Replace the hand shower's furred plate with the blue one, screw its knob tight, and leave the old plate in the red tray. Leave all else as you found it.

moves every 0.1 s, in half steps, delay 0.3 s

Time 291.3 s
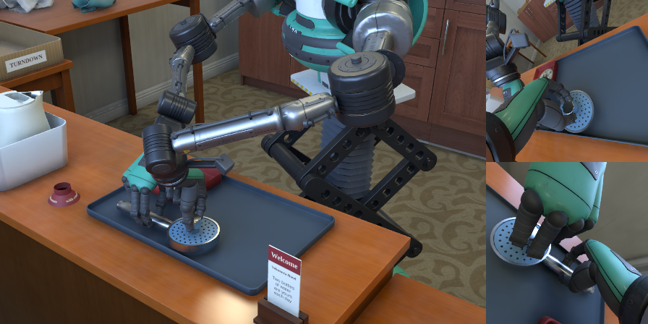C528 R456666499499600499445499416019t515529624i521564625m510563624r489542556l478542551e471609604 L478659483500600500452500412024t516474624i524435625m506435625r490460559l479460554e541588468

L496498502499618498500t498483495m500505498r500499499l500499499
L499498503497618499500e475482512
L498498501497598499500
L498498501499556498500r500499499l500499499
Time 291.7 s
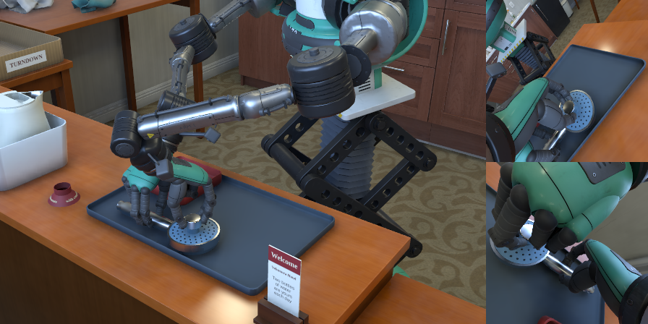C528 R456666499499600499445499416019t515529624i521564625m510563624r489542556l478542551e471609604 L478659484500600501403500475024t517473624i524434625m506435625r490459557l478460552e530587474

hold
hold
L497498499498492501500t498487497i499507498m500505498
L497498499498478501500t499495499i500503499m500502499
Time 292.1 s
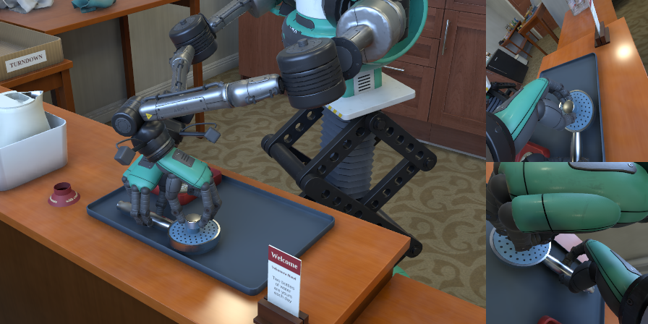C528 R456666499499600499445499416019t514529624i521564625m510563624r489542556l478542551e471609604 L478659484500600501402500519024t516473624i524434625m506434625r490458557l478458551e528584475

L497498499498442501500t500501500i500499500m500499500
L497498499498408501500t501501500e507512495
L497500497500388500500t501502500i499498500m500499500
L497502497500384500500t501502500i499498500m500498500
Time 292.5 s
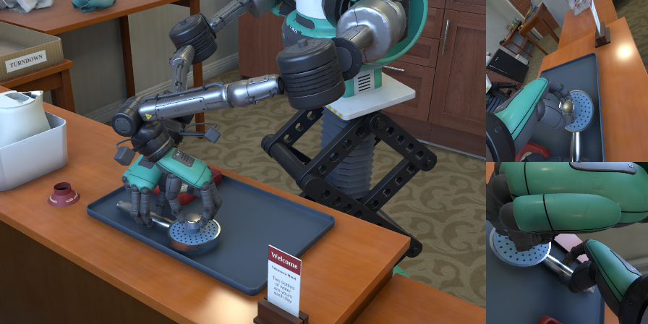C528 R456666499499600499445499416019t514529624i521564625m510563624r489542556l478542551e471609604 L478659484500600500400500509025t515473624i524433625m506433625r490458556l478458551e529585475

L498504496500384500500t500505500i500495500m500495500r500501501l500501501e550508473
L498504494500384500500t500506500i500494500m500494500r500501504l500500503
L498502494500384500500i500496500l500501504
L500502496501384502500t500502500r500501507l501503504e594494466
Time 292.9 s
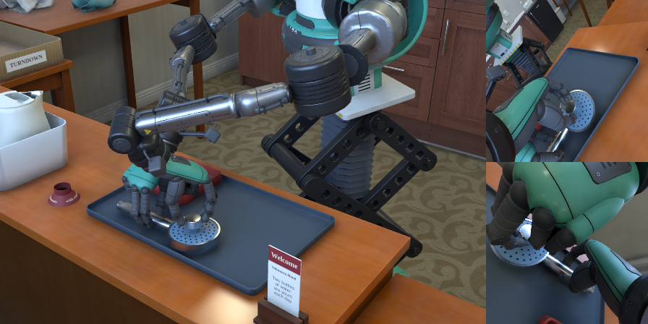C528 R456666499499600499445499416019t514529624i521564625m510563624r489542556l478542551e471609604 L477658484500600500422500437030t516476624i524430626m506431625r490458556l478458551e535588471

L500502496499384503500l501502505
L500502496499384503500r500501505l500500503
L501504497500384500500t499500500l500500503
L501504497501386502500
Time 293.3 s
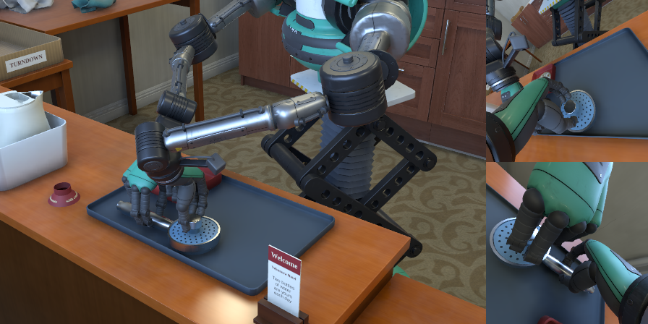C528 R456666499499600499445499416019t514529624i521564625m510563624r489542556l478542551e471608604 L477658483501600500492500400040t516481624i524425626m506426625r490459562l478460555e552587465

L501504497499394503500
L501502497499406503500
L500502500499414503500
L500502500498420501500
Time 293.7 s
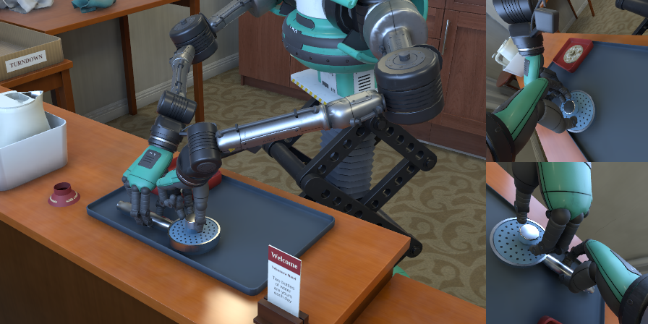C528 R456666499499600499445499416019t514529624i521564625m510563624r489542556l478542551e471608604 L478658483501600500566499424040t515481624i524425626m506426625r490460566l478461559e571584463

L498500501500426500500
L497500499501434502500
L497502497501458502500
L497502497
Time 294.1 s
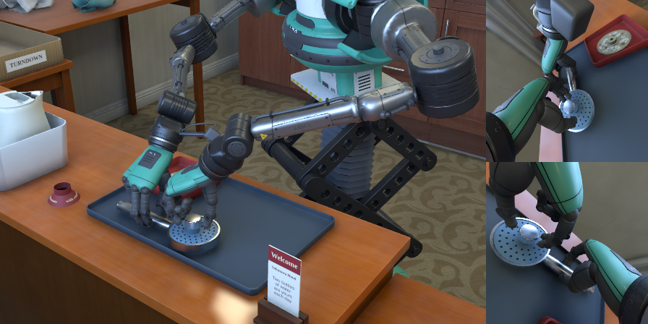C528 R456666499499600499445499416019t514529624i521564625m510563624r489542556l478542551e471608604 L478658483501600499596499473040t515481624i524425626m506426625r490460566l478461559e579582463

L497502497500496500500
hold
hold
Li500502500m500501500
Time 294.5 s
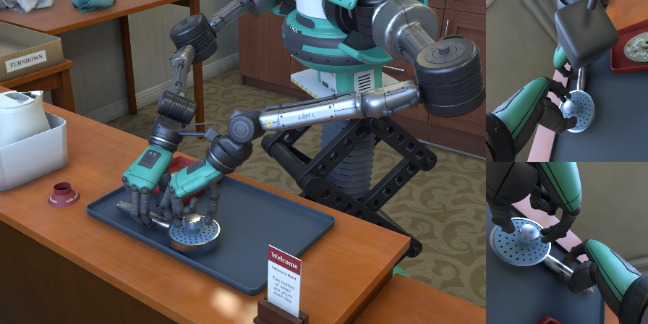C528 R456666499499600499445499416019t514529624i521564625m510563624r489542556l478542551e471608604 L478658483500600500600500498040t515481624i524425626m506426625r490460566l478461559e580582463

L499502498500502500500t500494500i500507500m500506500
L499502498500504500500t500489500i500511500m500511500
L499502498502508499500t501495499i500503499m500502499
L499502498501516497500t500499500i500502500m500501500
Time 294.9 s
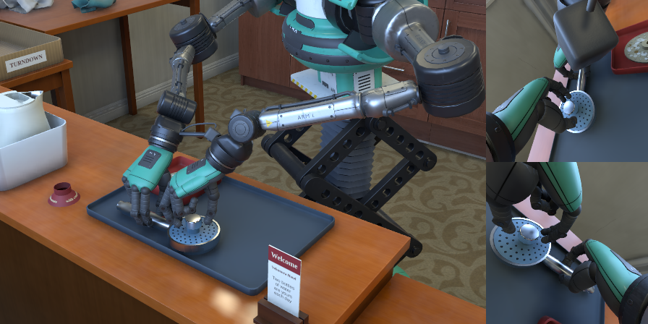C528 R456666499499600499445499416019t514529624i521564625m510563624r489542556l478542551e471608604 L478658483500600500600500498038t515480624i524427626m506427625r490460566l478461559e580582463

L497502499499538498500t500497499i500504499m500502499
L497502499499560498500t500490498i499508499m500507499r500499498l501500499e481494497
L497502497502570499500t501484496i499510497m500510497r500500497l501499497
L497502497502580499500t501483495i499510497
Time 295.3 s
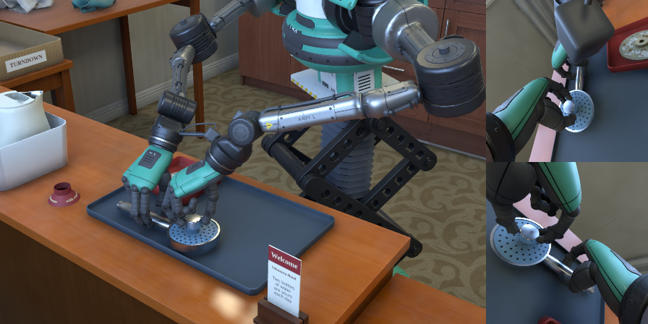C528 R456666499499600499445499416019t514529624i521564625m510563624r489542556l478542551e471608604 L478658483501600499598499479027t515474624i524433626m506433625r490460566l478461559e579582463

R498524505 L497502499502588499500r500500497
L496500500503596501500t501484496r500500497l500500498
L496500502503606501500l500500498
L496500502502614499500r500500497l500500498e406516508
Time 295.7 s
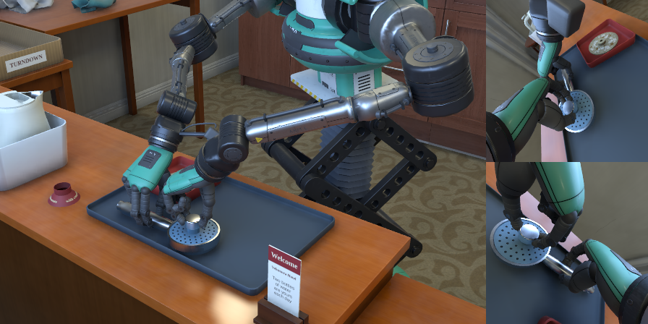C528 R456666499499600499445499416019t514529624i521564625m510563624r489542556l478542551e471609604 L478659483501600499572499430023t516473624i524434625m506435625r491460562l479460556e573583462

L496500502500618500500
L496500502499618498500r500499497l500499498
L496500502499618498500e400506530
L496500502499618498500
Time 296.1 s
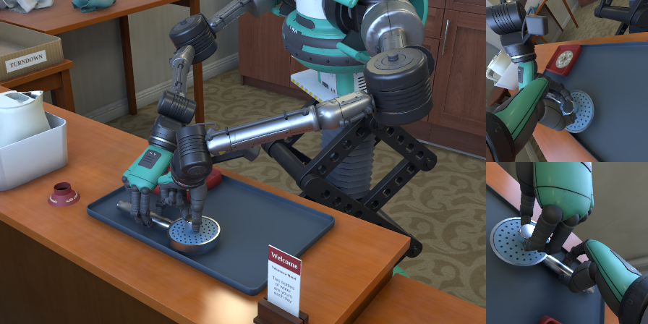C528 R456666499499600499445499416019t514529624i521564625m510563624r489542556l478542551e471609604 L478659483500600500502500400023t516473624i524434625m506435625r491460559l479460554e555586464

L498500501499618498500m500506498r499499499l500499498
L498500501499618498500e431492532
L498498501499618498500
L498498501497618499500t499483495i498509498r500499499
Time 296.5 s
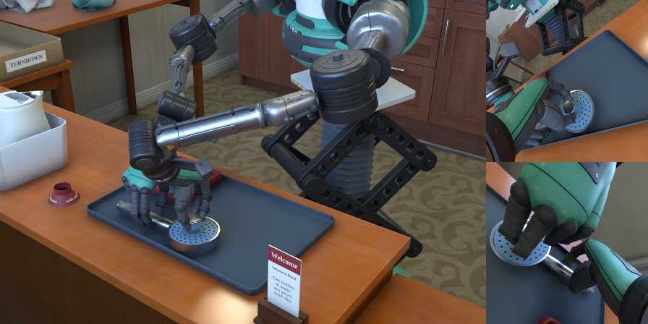C528 R456666499499600499445499416019t514529624i521564625m510563624r489542556l478542551e471609604 L478659484500600500436500423023t516473624i524434625m506435625r490459557l478459552e537588470

L498500501497618499500e477482513
L498498501497600499500
L498498501499558498500
L497500499500522500500
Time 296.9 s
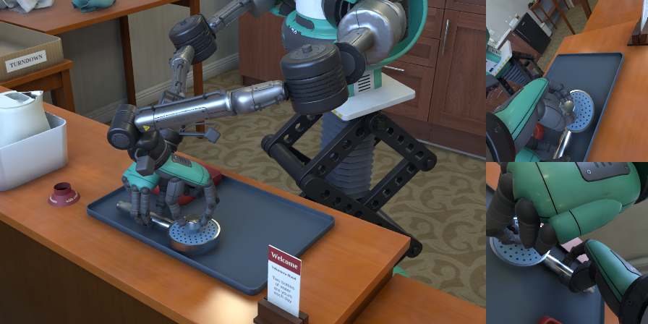C528 R456666499499600499445499416019t514529624i521564625m510563624r489542556l478542551e471609604 L478659484500600501400500493023t516473624i524434625m506435625r490458556l478458551e529585474

L497500499498504501500
hold
Lt499486496r500499499
Lt498491498i499506499m500503499
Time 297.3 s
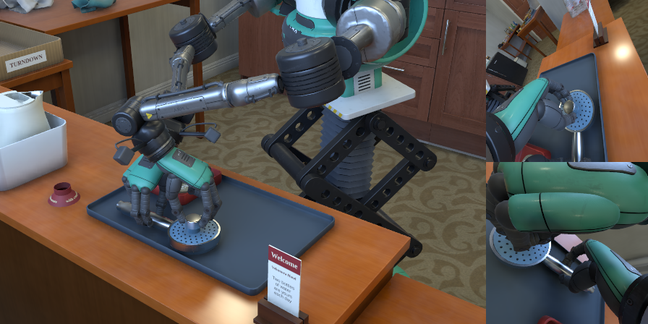C528 R456666499499600499445499416019t514529624i521564625m510563624r489542556l478542551e471609604 L478659484501600501402501519023t516473624i524434626m506435625r490458556l478458551e528584475

L497498499500494500500t499496499i500503499m500501499r500499500
L497498499500484500500t500501500i500499500m500499500r500501500
L497500499500450500500
L497500499500414500500t500501500i499498500m500499500e507510495
L497502497500390500500t500502500i500498500m500498500
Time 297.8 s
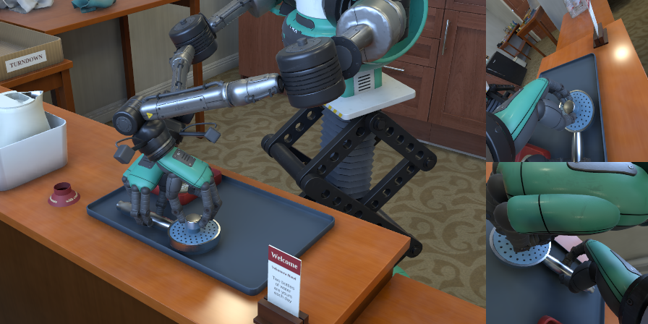C528 R456666499499600499445499416019t514529624i521564625m510563624r489542556l478542551e471609604 L478659484500600500401500514026t516474624i524433626m507433625r490457556l478458551e528584475

L496502495500386500500t500504500i500496500m500495500r500500501
L498502494501384502500t500507500i500494499m500493500r500500503l500501501e548508474
L500502496501384502500t500504500i500495500r500501503l500502505
L500502496501384502500i500498500m500497500r500502507l500502504
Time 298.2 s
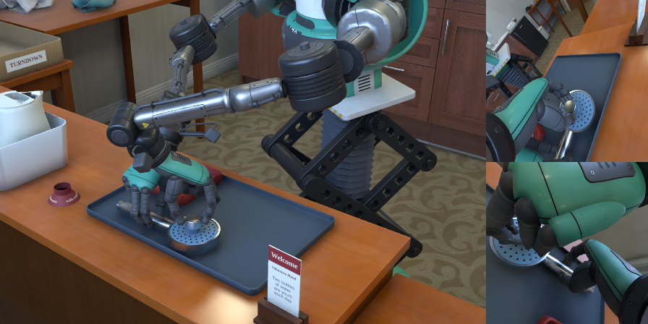C528 R456666499499600499445499416019t514529624i521564625m510563624r489542556l478542551e471609604 L478658484501600499409500458030t516476624i524430626m507432625r490458556l478458551e531587473

L500504496501384502500r500500504l501501506e590498466
L498502496501384502500t499500500r500501503
L498502496501384502500r500500502l501500504
L500502496501384502500r500501503l500500502
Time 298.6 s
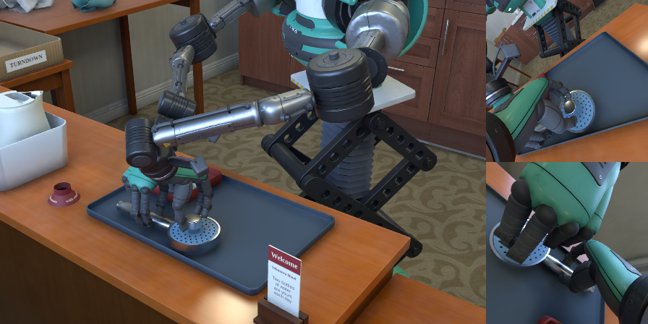C528 R456666499499600499445499416019t514529624i521564625m510563624r489542556l478542551e471609604 L478658484501600499468500405040t516480624i524425626m507426626r490460561l478460555e546587466

L500504496500384500500
L501502497499392503500r500500502
L502502499499404503500
L500502500499414503500
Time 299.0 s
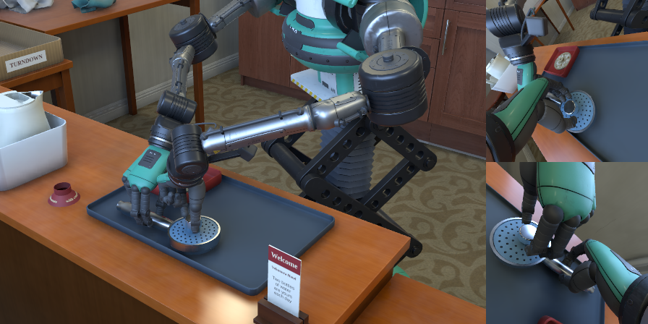C528 R456666499499600499445499416019t514529624i521564625m510563624r489542556l478542551e471609604 L478658483501600500546499411040t515481624i524426626m507426626r490460565l479461559e566585463

L498502501500420500500
L498502501500424500500
L499500498501428502500
L497500499499452503500
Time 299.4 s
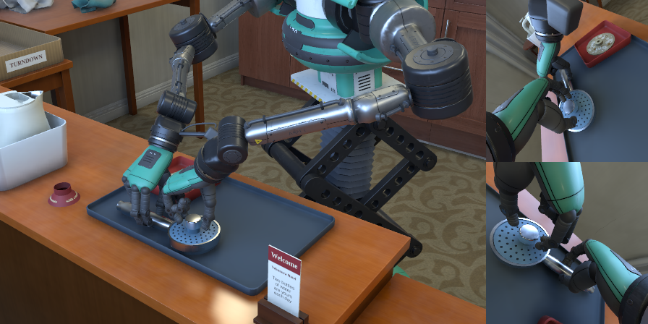C528 R456666499499600499445499416019t514529624i521564625m510563624r489542556l478542551e471609604 L478659483501600500593499464040t515481624i524426626m507426626r490460566l479460559e577583463

hold
L497502497500496500500
hold
hold
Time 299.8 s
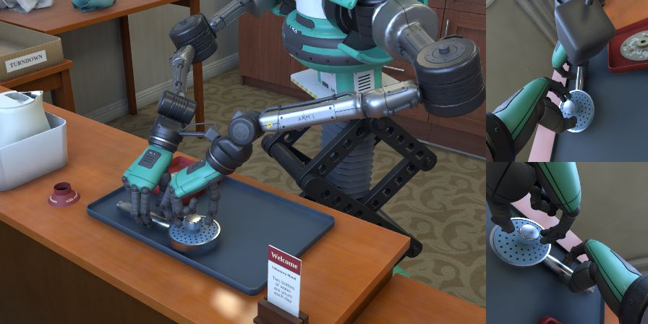C528 R456666499499600499445499416019t514529624i521564625m510563624r489542556l478542551e471609604 L478658484500600500600500497040t515481624i524426626m507426626r490460566l479460559e580582463

Lt500495500i500506500m500506500
L499502498500504500500t500490500m500511500
L499502498500510500500t500490500i500507500m500506500
L499502498501516497500t500496500i500507499m500506499
L497504499501536497500i499503499m500502499e490492497
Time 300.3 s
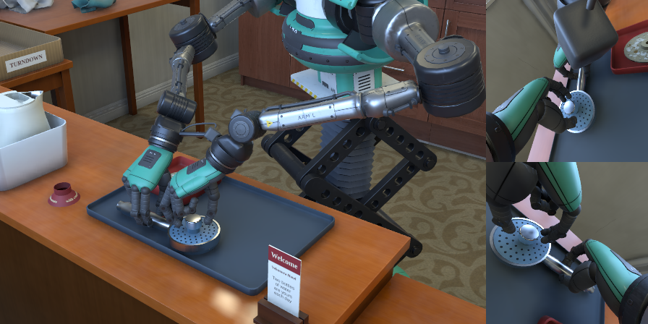C528 R456666499499600499445499416019t514529624i521564625m510563624r489542556l478542551e471609604 L478658483500600500600500498035t515478624i524428626m507428626r490460566l479460559e580582463

L497504499501558497500t501493498i499505499m499505498r500500498l500500498
L497502499500572500500t501488496i499506498m499506497r500500497
L498502501500580500500t501489497m500505498l501500497
L497500499502586499500t500491498r500500497
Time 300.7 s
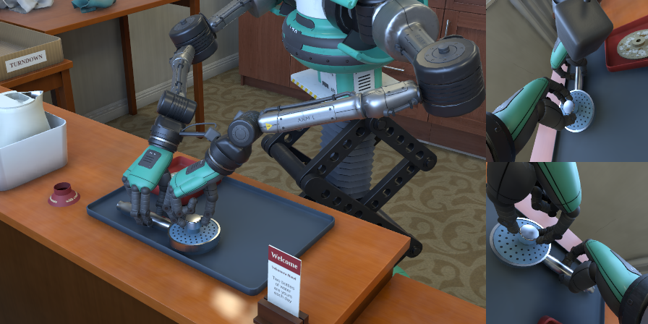C528 R456666499499600499445499416019t514529624i521564625m510563624r489542556l478542551e471609604 L478659483501600500597499474025t515474624i524433625m506434625r490460566l479460559e578581463

L496500502502592499500r500500497l501499498
L496500502502604499500l500500498
L496500502502612499500t500490497r500500497l500500498e408514507
L496500502502616499500t500489497l500500498
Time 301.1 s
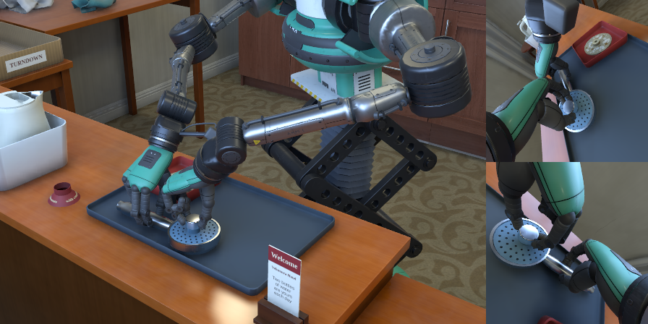C528 R456666499499600499445499416019t514529624i521564625m510563624r489542556l478542551e471609604 L478659483501600499572499431024t515473624i524433625m506435625r491460562l479460556e570584462

L498498501502618499500t501487496i499507498m500505498r500500497l500499498
L498498501500618500500t501486496r499499498l500499498e399506528
L498498501499618498500l500499498
L498498501497616499500t501484496i499508498m500507498r499499499
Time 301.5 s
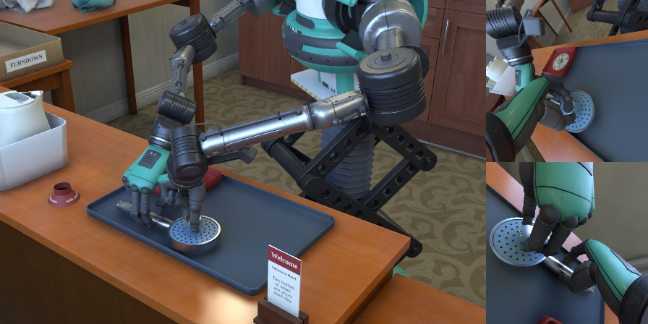C528 R456666499499600499445499416019t514529624i521564625m510563624r489542556l478542551e471609604 L478659484500600500494500400024t515473624i524434625m506435625r491460559l479460553e551587465

L498498501499616498500r500499499l500499499e429492533
L498498501499618498500
L497498499497618499500
L497498499498618501500t499484495r500499499e475482512
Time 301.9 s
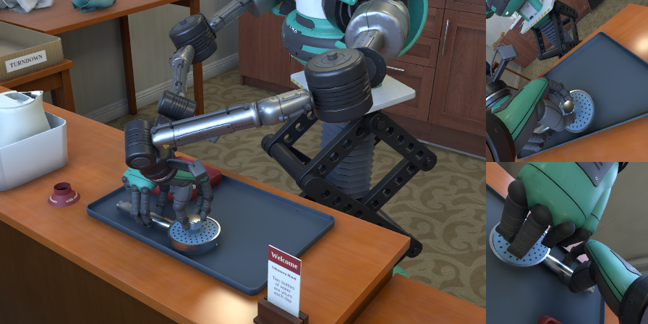C528 R456666499499600499445499416019t514529624i521564625m510563624r489542556l478542551e471609604 L478659484500600501424500435023t516473624i524434625m507436625r490459557l478459551e534587472

L499498498498604501500
L499498498497564499500
L497498497
L497498497498504501500t499485496m499506498r500499500
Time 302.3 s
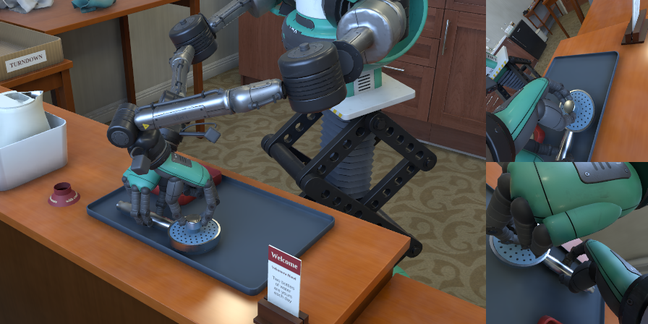C528 R456666499499600499445499416019t514529624i521564625m510563624r489542556l478542551e471609604 L478659484500600501400500508023t516472624i524433625m507436625r490458556l478458551e528584475

Lt499490498i499507499m499504499
L497498499t499491498i499506499
L497498499500494500500t500496499i499503499m500502499
L497498499500486500500t500500499i500500499m501500500r500501500
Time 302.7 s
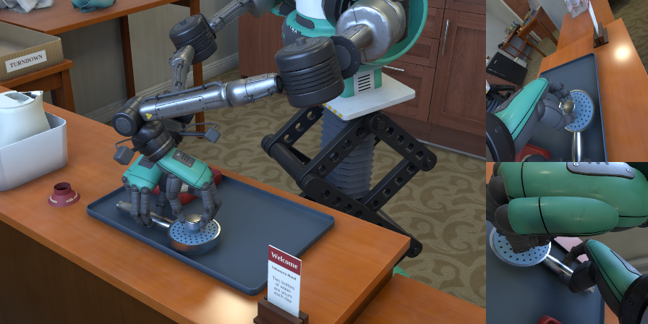C528 R456666499499600499445499416019t514529624i521564625m510563624r489542556l478542551e471609604 L478659484501600500402501519023t515472624i524433625m506435625r490457556l478458551e528584475

L497500499500456500500t500501500i500499500m501499500
L497500499501418502500t500501500i500498500m500499500e505510496
L497502497500392500500t500502500i500498500m500498499
L498502494500384500500t501503500i500497500m500496500
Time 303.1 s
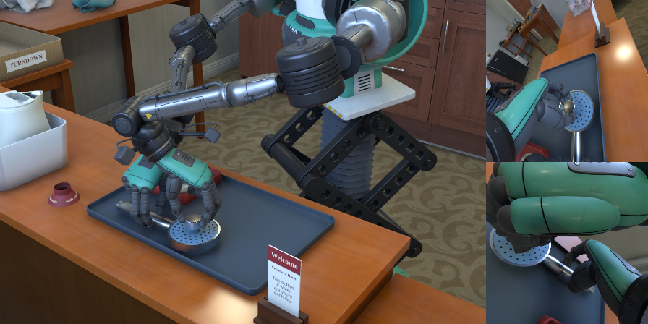C528 R456666499499600499445499416019t514529624i521564625m510563624r489542556l478542551e471609604 L478659484501600500401501512026t515474624i524432625m506434626r490458556l478458551e528584475

L500504496500382500500t501506500i500494500m500492500r500500503l501502502e548510474
L500502496501384502500i499496500m500494500r500501504l500501503
L498502496501384502500t500503500r500501507l501502506
L498502496501384502500l500500504e590496466
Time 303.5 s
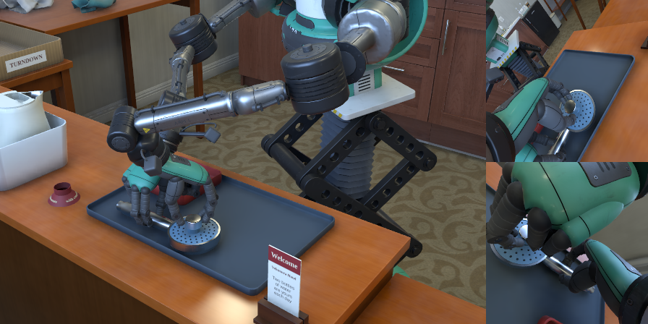C528 R456666499499600499445499416019t514529624i521564625m510563624r489542556l478542551e471609604 L478659484501600499425500434034t515477624i524428625m507429626r490458557l478459551e534587472

L500502496500384500500r500501504l500501502
L500502496500384500500r500500502l500500502
L501504497501382502500r500500502
L501502497499384503500
